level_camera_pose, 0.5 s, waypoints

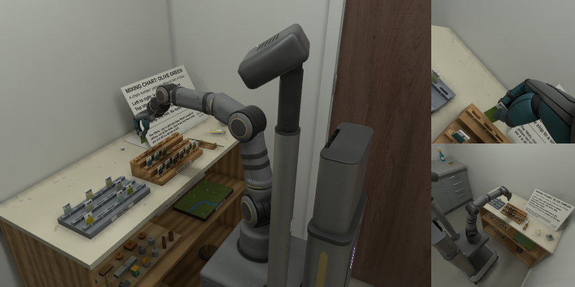R -284 560 1153, -10 99 6, -85 -12 51, 0, tips 13 36 104, 18 44 105, 5 44 105. Base. Camera 1535, -1 46 89, 100 3 0
R429640538490599506415488551000t500500500i500500500m500500500 B500500500

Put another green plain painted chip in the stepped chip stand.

R448648562490599506415488551000t503531482i498480489m499490494
